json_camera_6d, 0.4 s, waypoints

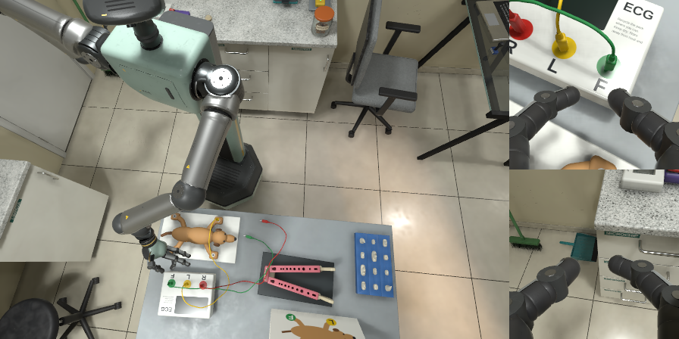R -697 -679 1341, -6 -62 78, 99 -12 -2, 23, tips 0 -21 145, 23 103 129, 0 19 147, -23 102 129. L -358 401 1060, 26 84 48, -95 31 -3, 22, tips 0 21 145, 23 -94 136, 0 -19 146, -23 -94 136. Base. Camera 1263, -4 -33 -94
{"right": {"position": [-0.697, -0.679, 1.341], "rotation": [-0.103, -0.774, -0.625, 0.993, -0.118, -0.018], "gripper": 0.023, "thumb": [0.000, -0.021, 0.145], "index": [0.023, 0.103, 0.129], "middle": [0.000, 0.019, 0.147], "ring": [-0.023, 0.102, 0.129]}, "left": {"position": [-0.358, 0.401, 1.060], "rotation": [0.177, 0.444, -0.879, -0.949, 0.313, -0.033], "gripper": 0.022, "thumb": [0.000, 0.021, 0.145], "index": [0.023, -0.094, 0.136], "middle": [0.000, -0.019, 0.146], "ring": [-0.023, -0.094, 0.136]}, "base": [0.000, 0.000, 0.000]}

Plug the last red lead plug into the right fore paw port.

{"right": {"position": [-0.696, -0.679, 1.340], "rotation": [-0.102, -0.774, -0.625, 0.993, -0.117, -0.017], "gripper": 0.023, "thumb": [0.000, -0.021, 0.145], "index": [0.023, 0.103, 0.129], "middle": [0.000, 0.019, 0.147], "ring": [-0.023, 0.102, 0.129]}, "left": {"position": [-0.267, 0.358, 1.050], "rotation": [0.495, 0.664, -0.561, -0.862, 0.456, -0.222], "gripper": 0.023, "thumb": [0.000, 0.021, 0.145], "index": [0.023, -0.102, 0.130], "middle": [0.000, -0.020, 0.146], "ring": [-0.023, -0.102, 0.129]}, "base": [0.000, 0.000, 0.000]}
